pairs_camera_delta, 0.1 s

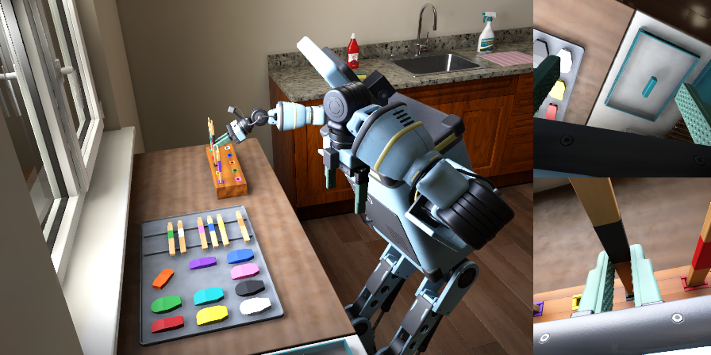R -203 -131 1899, -84 54 7, -21 -45 87, 17. L 168 37 1017, 6 88 47, 38 41 -83, 110. Base. Camera 903, -6 -88 -47

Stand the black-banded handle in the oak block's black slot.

R: position x=+1 y=+9 z=+5 rotation rx=+0.3 ry=+0.2 rz=-0.1 grip=-17 | L: position x=+0 y=+0 z=+0 | base forward=+0 left=+0 turn_left=+0.0
